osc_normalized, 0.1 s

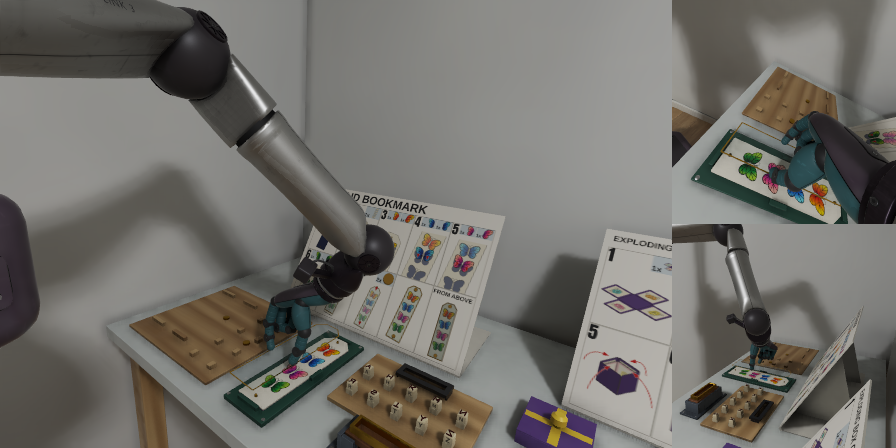R 515 -80 45, -22 13 -97, 41 91 2, 25, tips 15 18 125, 15 74 125, 6 44 66, -10 42 59, -21 41 53. Base. Camera -6 -306 423, 93 25 -26, 27 -96 4

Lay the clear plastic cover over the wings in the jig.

[-0.004, -0.010, -0.014, 0.000, 0.000, 0.000, 0.77, 0.000, 0.000, 0.000, 0.000, 0.000, 0.000, 0.000, 0.000, 0.000, 0.000, 0.000, 0.000, 0.000, 0.000, 0.000, 0.000, 0.000, 0.000]
